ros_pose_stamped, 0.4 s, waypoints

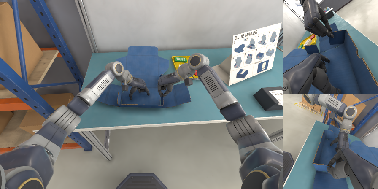R 519 -111 981, -16 5 -99, 28 96 0, 0, tips 14 42 123, 17 52 125, 7 45 63, -10 43 56, -22 41 51. L 565 12 914, -7 -2 -100, -27 96 0, 65, tips 16 8 123, 15 -100 125, 6 -44 74, -10 -40 66, -21 -39 60. Base. Head 0 52. Camera 105 0 1509, 62 0 -78, 0 -100 0
right_pose: {position: {x: 0.5189, y: -0.1114, z: 0.9808}, orientation: {x: -0.143, y: -0.986, z: -0.014, w: 0.084}}
right_gripper: {position: 0.0000}
right_thumb: {thumb_x: 0.0142, thumb_y: 0.0417, thumb_z: 0.1233}
right_index: {index_x: 0.0171, index_y: 0.0523, index_z: 0.1248}
right_middle: {middle_x: 0.0066, middle_y: 0.0451, middle_z: 0.0630}
right_ring: {ring_x: -0.0103, ring_y: 0.0427, ring_z: 0.0556}
right_little: {little_x: -0.0218, little_y: 0.0415, little_z: 0.0506}
left_pose: {position: {x: 0.5649, y: 0.0123, z: 0.9143}, orientation: {x: 0.138, y: -0.990, z: 0.006, w: 0.039}}
left_gripper: {position: 0.0651}
left_thumb: {thumb_x: 0.0157, thumb_y: 0.0082, thumb_z: 0.1227}
left_index: {index_x: 0.0150, index_y: -0.1003, index_z: 0.1252}
left_middle: {middle_x: 0.0060, middle_y: -0.0436, middle_z: 0.0743}
left_ring: {ring_x: -0.0098, ring_y: -0.0400, ring_z: 0.0661}
left_little: {little_x: -0.0215, little_y: -0.0391, little_z: 0.0599}
base: {forward: 0.0000, left: 0.0000, turn_left: 0.000}
head: {pan: 0.003, tilt: 0.903}

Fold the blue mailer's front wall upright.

right_pose: {position: {x: 0.5445, y: -0.1126, z: 0.9591}, orientation: {x: -0.149, y: -0.983, z: -0.017, w: 0.103}}
right_thumb: {thumb_x: 0.0205, thumb_y: 0.0747, thumb_z: 0.1055}
right_index: {index_x: 0.0233, index_y: 0.0216, index_z: 0.1054}
right_middle: {middle_x: 0.0066, middle_y: 0.0452, middle_z: 0.0629}
right_ring: {ring_x: -0.0105, ring_y: 0.0426, ring_z: 0.0556}
right_little: {little_x: -0.0213, little_y: 0.0415, little_z: 0.0506}
left_pose: {position: {x: 0.5629, y: 0.0160, z: 0.9015}, orientation: {x: 0.139, y: -0.989, z: -0.007, w: 0.045}}
left_gripper: {position: 0.0501}
left_thumb: {thumb_x: 0.0187, thumb_y: 0.0061, thumb_z: 0.1230}
left_index: {index_x: 0.0153, index_y: -0.0890, index_z: 0.1270}
left_middle: {middle_x: 0.0060, middle_y: -0.0437, middle_z: 0.0751}
left_ring: {ring_x: -0.0098, ring_y: -0.0400, ring_z: 0.0654}
left_little: {little_x: -0.0214, little_y: -0.0391, little_z: 0.0603}
base: {forward: 0.0003, left: 0.0005, turn_left: -0.001}
